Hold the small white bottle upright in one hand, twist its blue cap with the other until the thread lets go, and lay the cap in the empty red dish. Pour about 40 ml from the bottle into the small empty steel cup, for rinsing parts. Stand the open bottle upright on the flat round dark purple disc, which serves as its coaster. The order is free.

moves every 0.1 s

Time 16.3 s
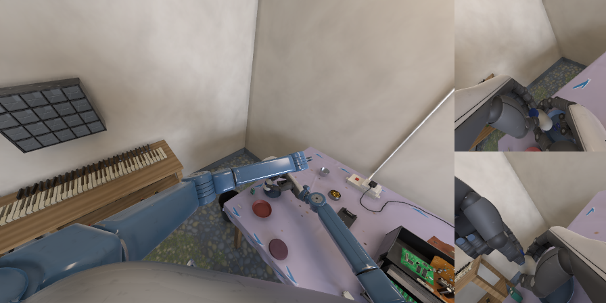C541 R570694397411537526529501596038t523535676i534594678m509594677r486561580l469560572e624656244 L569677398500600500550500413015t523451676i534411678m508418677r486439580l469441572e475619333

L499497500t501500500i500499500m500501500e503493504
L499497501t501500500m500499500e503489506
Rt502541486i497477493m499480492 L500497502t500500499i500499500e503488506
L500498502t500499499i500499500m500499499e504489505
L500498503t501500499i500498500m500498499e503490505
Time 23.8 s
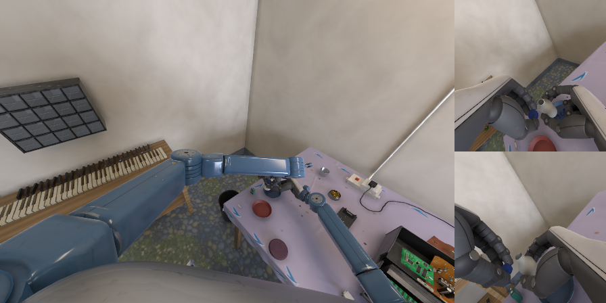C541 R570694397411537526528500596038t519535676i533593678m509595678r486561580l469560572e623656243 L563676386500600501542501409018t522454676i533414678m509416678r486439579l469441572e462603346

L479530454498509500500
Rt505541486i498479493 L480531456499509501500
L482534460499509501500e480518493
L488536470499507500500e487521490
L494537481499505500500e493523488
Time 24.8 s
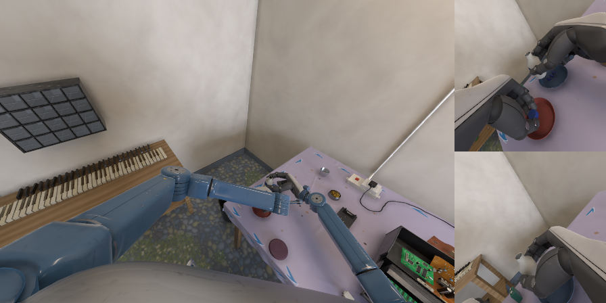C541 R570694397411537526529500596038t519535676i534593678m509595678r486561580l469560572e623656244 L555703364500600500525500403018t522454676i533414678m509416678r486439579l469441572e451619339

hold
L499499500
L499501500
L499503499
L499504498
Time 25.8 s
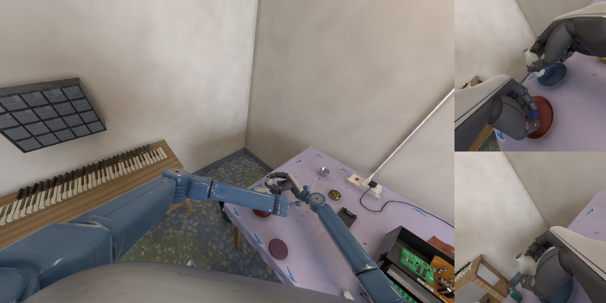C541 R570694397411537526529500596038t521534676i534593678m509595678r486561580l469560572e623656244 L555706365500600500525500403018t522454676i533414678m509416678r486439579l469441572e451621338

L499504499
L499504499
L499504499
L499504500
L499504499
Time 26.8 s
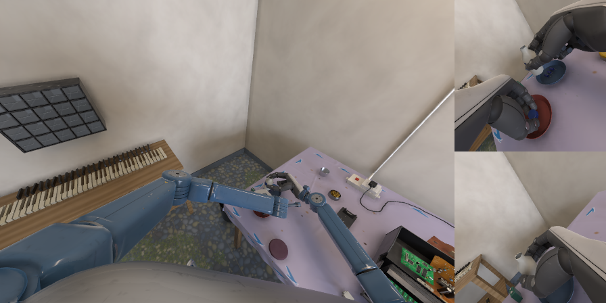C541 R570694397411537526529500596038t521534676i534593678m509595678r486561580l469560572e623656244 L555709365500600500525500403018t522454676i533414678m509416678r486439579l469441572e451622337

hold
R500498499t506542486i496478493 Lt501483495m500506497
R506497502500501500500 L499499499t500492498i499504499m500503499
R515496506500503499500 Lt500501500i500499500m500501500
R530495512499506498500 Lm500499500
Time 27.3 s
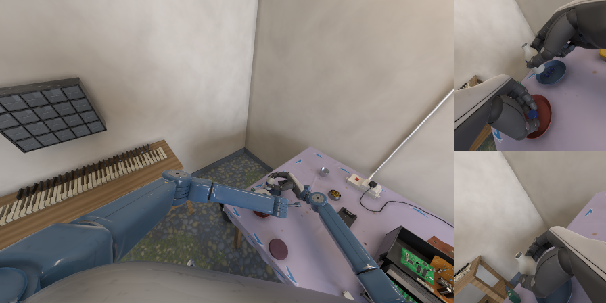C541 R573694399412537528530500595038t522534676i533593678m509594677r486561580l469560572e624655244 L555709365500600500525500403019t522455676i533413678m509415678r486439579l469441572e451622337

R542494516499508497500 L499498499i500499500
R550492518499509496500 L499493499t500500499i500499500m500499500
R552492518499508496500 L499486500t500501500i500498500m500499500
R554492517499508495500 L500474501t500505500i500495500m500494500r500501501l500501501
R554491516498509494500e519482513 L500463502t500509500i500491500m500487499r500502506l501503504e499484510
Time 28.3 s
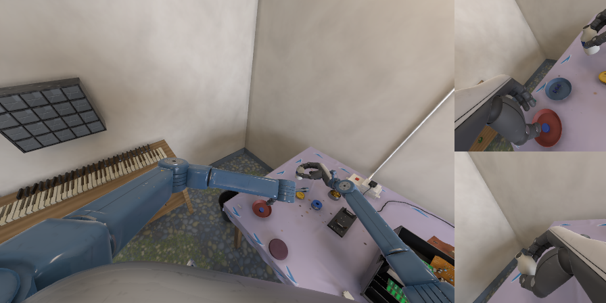C541 R624689415429553546553498585038t522534676i533593678m509594677r486561580l469560572e641640253 L556684367501600501525501403042t521465676i534402678m509401678r486442589l469444580e450611344

R556493508497506490500 L503479503l501500502
R557492507497506489500 L501490501r500501502l500500503
R555494506497505489500 L499496500r500501502
R555493506496505488500
R555494506496505488500t503542486 Ll501501501
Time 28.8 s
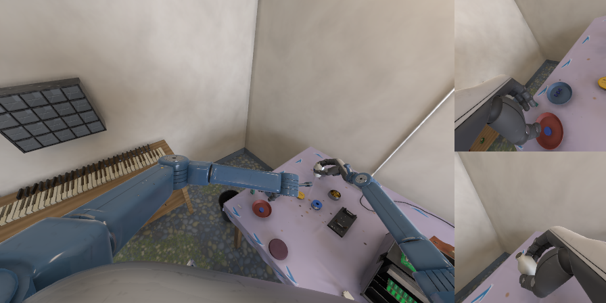C541 R657687420445568548560492580038t522534676i533593678m509594677r486561580l469560572e647631260 L557677368500600500525500403043t521466676i534402678m509401678r486443593l469444584e451609345

R555493506496505488500
R555494505496505488500e504479526
R554494505495505487500
R551496505495505485500
R539501506494504483500
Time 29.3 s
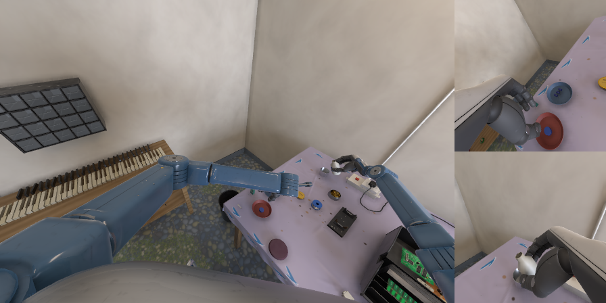C541 R687686423464581546563485576038t521534676i533593678m509594677r486561580l469560572e649621270 L557677368500600500525500403043t521466676i534402678m509401678r486443594l470445585e451609345

R526507506493503482500
R510512506492502481500
R498515505491502480500
R489516505491501480500
R486515505491501480500
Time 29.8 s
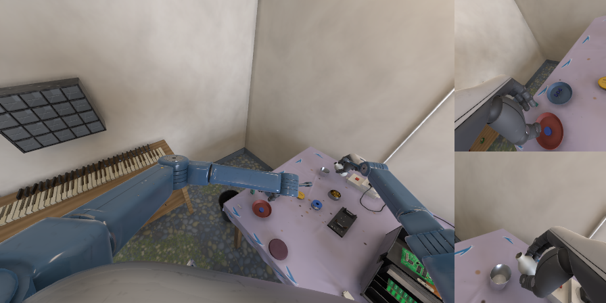C541 R695693425493594534559477577038t521534676i533593678m509594677r486561580l469560572e646618278 L557677368500600500525500403043t521466676i534402678m509401678r486443594l470445585e451609345

R486512504491500481500
R487509504492500482500
R491505502494500486500
R492503501496500491500t505545485i498475492m499477491
hold
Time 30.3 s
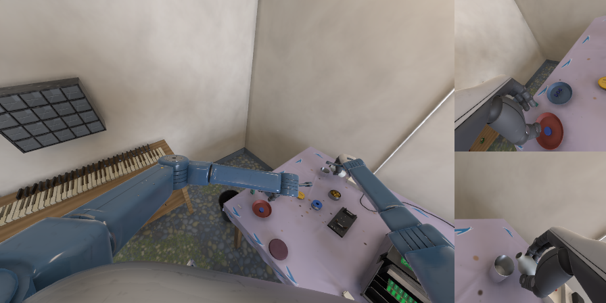C541 R693698426517596522553472580038t521534676i533593678m508594677r486561580l469560572e641622282 L557677368500600500525500403043t521466676i534402678m509401678r486443594l470445585e451609345

hold
hold
R498498499
hold
hold
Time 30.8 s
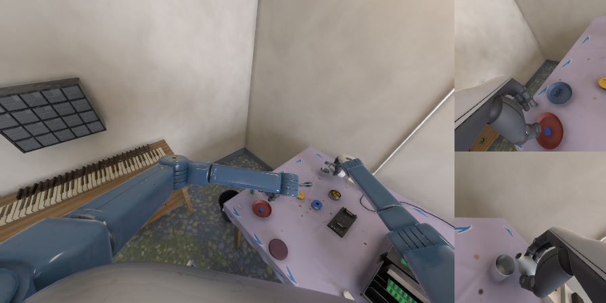C541 R693699426519596521553472580038t521533676i534592678m508593677r486561580l469560572e640622283 L557677368500600500525500403043t521466676i534402678m509401678r486443594l470445585e451609345

L499499500
R498497498500500499500
hold
R498498499
R499498499
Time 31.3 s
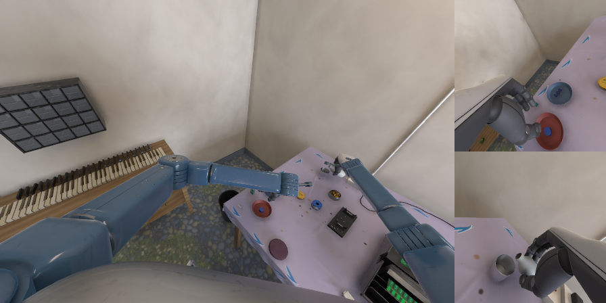C541 R693699426519596521552472580038t521533676i534592678m508593677r486561580l469560572e640622283 L557677368500600500525500403043t521466676i534402678m509401678r486443594l470445585e451609345

hold
hold
hold
hold
hold
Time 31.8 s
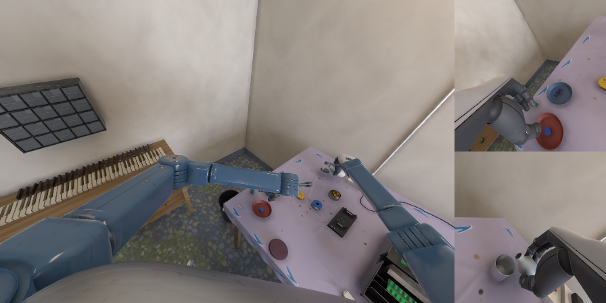C541 R693699426519596521552472580038t521533676i534592678m508593677r486561580l469560572e640622283 L557677368500600500525500403043t521466676i534402678m509401678r486443594l470445585e451609345

hold
hold
hold
hold
hold
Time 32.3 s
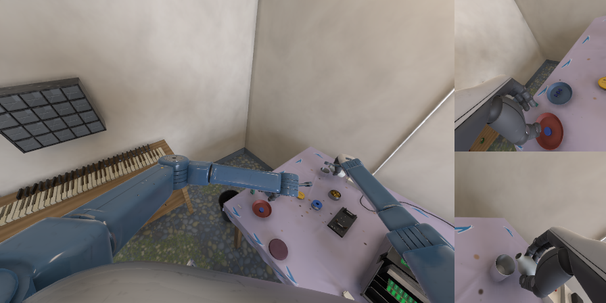C541 R693699426519596521552472580038t521533676i534592678m508593677r486561580l469560572e640622283 L557677368500600500525500403043t521466676i534402678m509401678r486443594l470445585e451609345

R498497499497499499500
R497497499493498497500
R496497500490498493500
R496498500488498490500
R497498500489498488500
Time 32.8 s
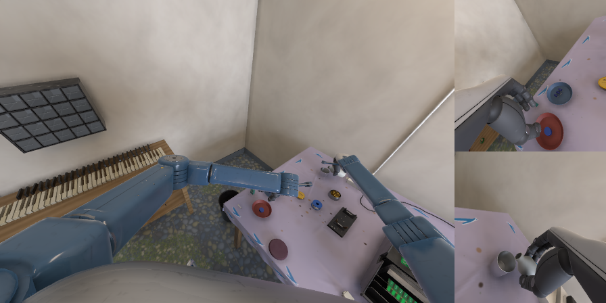C541 R692699426527596510548478585038t521533676i534592678m508593677r486561580l469560572e638619288 L557677368500600500525500403043t521466676i534402678m509401678r486443594l470445585e451609345

R498498500491499487500
R497499499494500488500
R497499499495500489500
R498499498495500489500
R498499499495500490500
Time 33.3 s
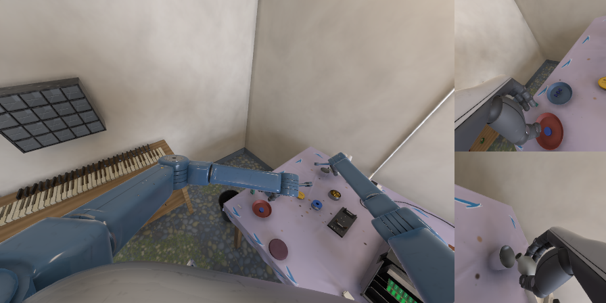C541 R693699426545589499543479588038t521533676i534592678m508593677r486561580l469560572e633618293 L557677368500600500525500403043t521466676i534402678m509401678r486443594l470445585e451609345

R498498499496500492500 L499499499
R498498499497500494500
hold
hold
hold
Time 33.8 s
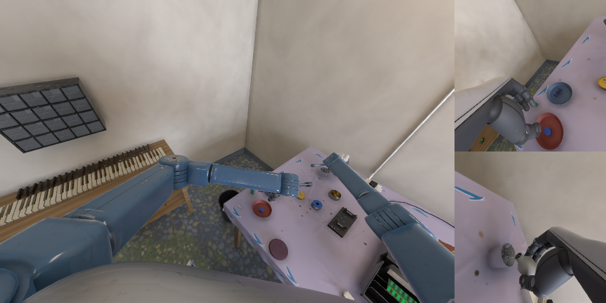C541 R693699426553585495541480589038t521533676i534592678m508593677r486561580l469560572e630618296 L558677368500600500525500403043t521466676i534402678m509401678r486443594l470445585e451609344

hold
hold
hold
hold
hold
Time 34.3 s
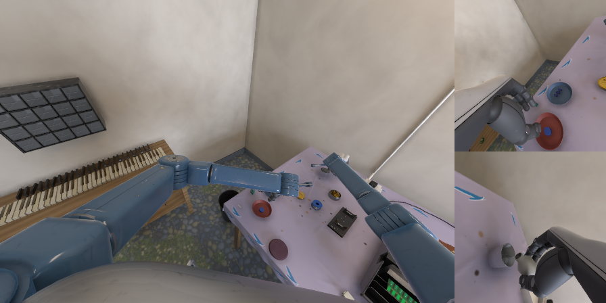C541 R693699426553585495541480589038t521533676i534592678m508593677r486561580l469560572e630618296 L558677368500600500525500403043t521466676i534402678m509401678r486443594l470445585e451609345

hold
hold
hold
hold
hold
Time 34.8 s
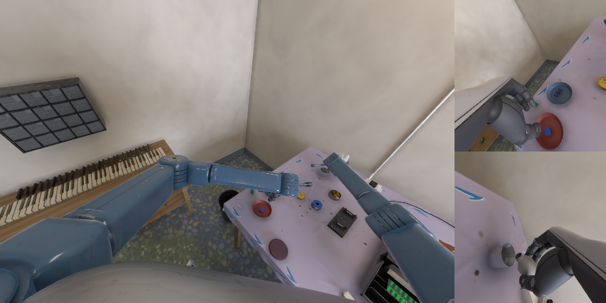C541 R693699426553585495541480589038t521533676i534592678m508593677r486561580l469560572e630618296 L558677368500600500525500403043t521466676i534402678m509401678r486443594l470445585e451609345

R498497497
hold
hold
hold
hold
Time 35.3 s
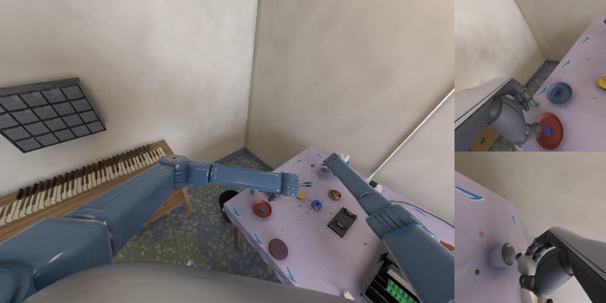C541 R693699425553585495541480589038t521533676i534592678m508593677r486561580l469560572e631619295 L558677368500600500525500403043t521466676i534402678m509401678r486443594l470445585e451609345

hold
hold
hold
hold
R498497498500500499500
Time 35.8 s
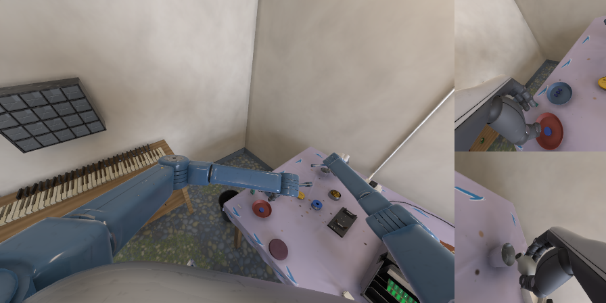C541 R693699425553585495541480589038t521533676i534592678m508593677r486561580l469560572e631618295 L558677368500600500525500403043t521466676i534402678m509401678r486443594l470445585e451609345

hold
R498498498500500499500
R499498499500500499500
hold
hold
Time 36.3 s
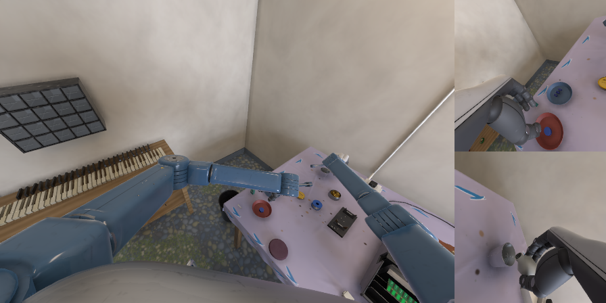C541 R693699426554584495541479589038t521533676i534592678m508593677r486561580l469560572e630619295 L558677368500600500525500403043t521466676i534402678m509401678r486443594l470445585e451609345

R499497498
hold
hold
hold
hold
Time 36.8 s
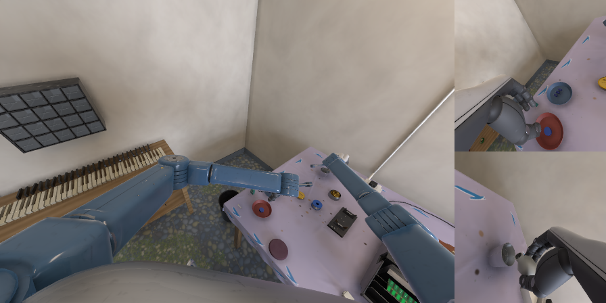C541 R693699425554584495541479589038t521533676i534592678m508593677r486561580l469560572e631619295 L558677368500600500525500403043t521466676i534402678m509401678r486443594l470445585e451609345

hold
hold
hold
hold
hold
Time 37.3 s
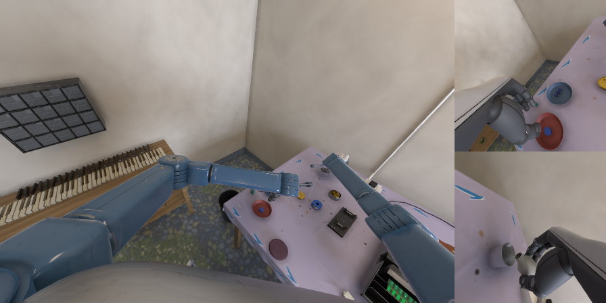C541 R693699425554584495541479589038t521533676i534592678m508593677r486561580l469560572e631619295 L558677368500600500525500403043t521466676i534402678m509401678r486443594l470445585e451609345

hold
hold
hold
hold
hold
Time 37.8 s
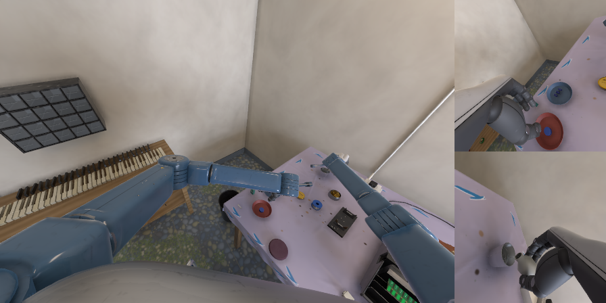C541 R693699425554584495541479589038t521533676i534592678m508593677r486561580l469560572e631619295 L558677368500600500525500403043t521466676i534402678m509401678r486443594l470445585e451609345

R499497498501500502500
R499496498502500505500e500494505
R500496497504500509500
R500495498507500513500
R500495497508500517500
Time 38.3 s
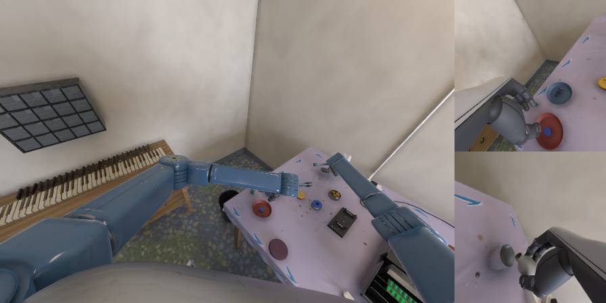C541 R693699425547588498543479588038t521533676i534592678m508593677r486561580l469560572e634618292 L558677368500600500525500403043t521466676i534402678m509401678r486443594l470445585e451609344

R501494498509500518500
R502493498509500518500
R503493496509500518500
R504491496509500518500
R506490495509500519500
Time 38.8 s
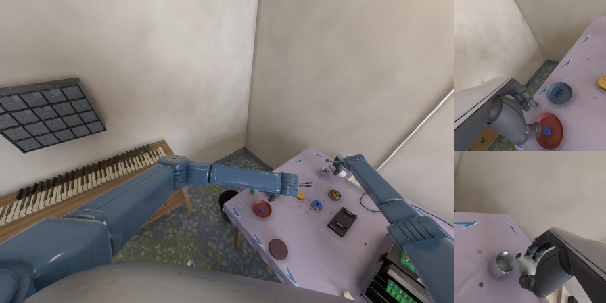C541 R693697425515598514550481585038t521533676i534592678m508593677r486561580l469560572e641618286 L557677368500600500525500403043t521466676i534402678m509401678r486443594l470445585e451609345

R507488494509500519500
R508486493509500518500
R509483493510500518500
R508481492509500518500
R506480489509500518500
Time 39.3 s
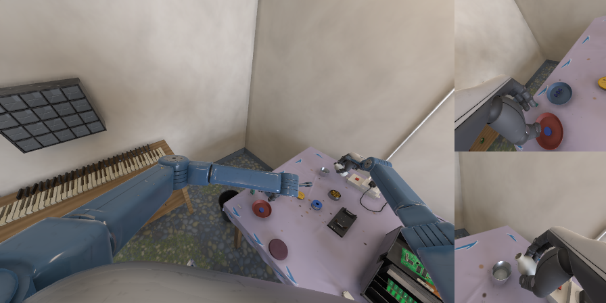C541 R696691424484594529555485582038t521533676i534592678m508593677r486561580l469560572e646616281 L557677368500600500525500403043t521466676i534402678m509401678r486443594l470445585e451609345

R499480485508500517500
R487485476507499515500
R475489468505498512500e515516459
R465494463504497510500e516516450
R459496461503497508500e513514450
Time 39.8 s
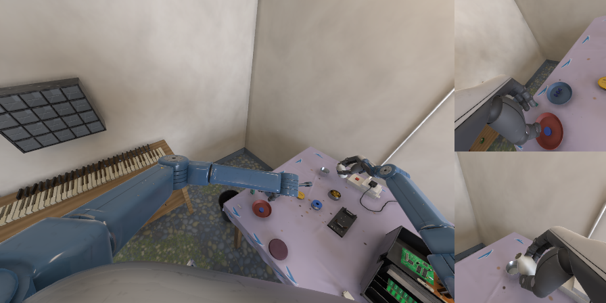C541 R687684413462584538557488581038t521533676i534592678m508593677r486561580l469560572e654621262 L557677368500600500525500403043t521466676i534402678m509401678r486443594l470445585e451609345

R456498460502496507500e510512453
R455499461501496507500
R455500461501496507500
R455501461501495507500
R456500460501495507500
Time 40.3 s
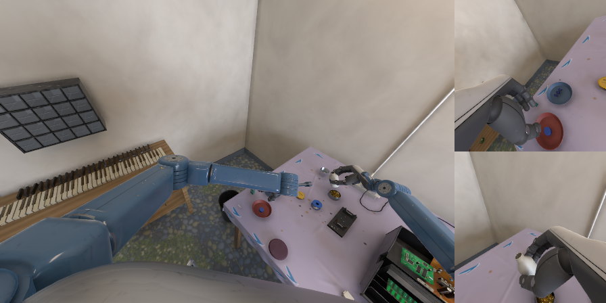C541 R665684394453579539554491584038t521533676i534592678m508593677r486561580l469560572e659624236 L557677368500600500525500403043t521466676i534402678m509401678r486443594l470445585e451609345

R455500461501496507500
R455500461501496507500
R454500461501495507500
R455500461501495507500
R455500461501496507500
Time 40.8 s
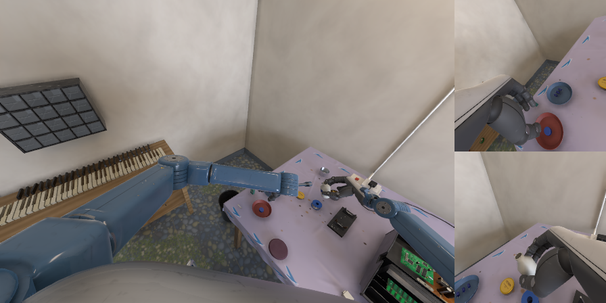C541 R643683375443572538550494586038t521533676i534592678m508593677r486561580l469560572e661623216 L557677369500600500525500403043t521466676i534402678m509401678r486443594l470445585e451609345

R455501461501496507500e501495471
R454501461501496507500e501494473
R455500461502496507500
R454500461502495506500
R454500461502495506500
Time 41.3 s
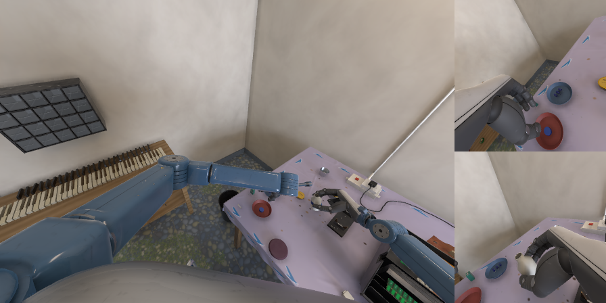C541 R623683358434565538547496588038t521533676i534592678m508593677r486561580l469560572e661621199 L557677369500600500525500403043t521466676i534402678m509401678r486443594l470445585e451609345

R453501462501496507500
R453501461501496507500
R452500461501496507500
R453499462502496506500
R453499462502496506500
